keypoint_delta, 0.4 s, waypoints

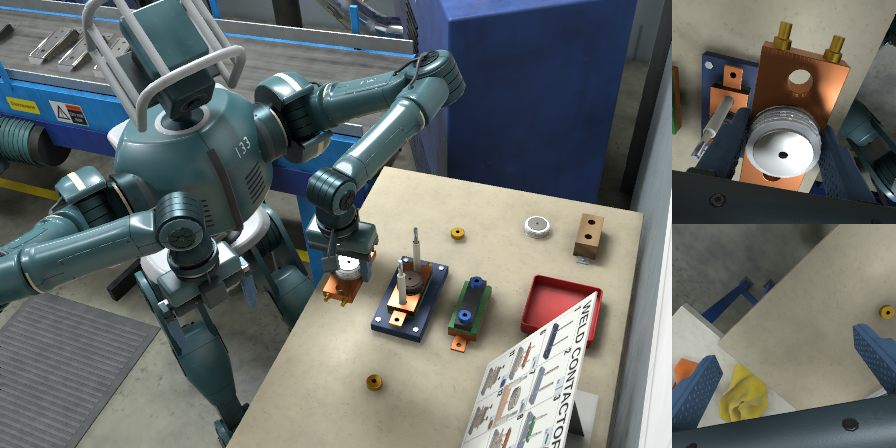R -270 799 644, 0 100 0, 80 0 60, 110. L -75 899 816, 4 99 11, -92 0 39, 54. Base. Camera 1076, -8 69 72, 99 11 0

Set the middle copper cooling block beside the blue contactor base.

R500500500 L462599477511501497493500505 B500500500
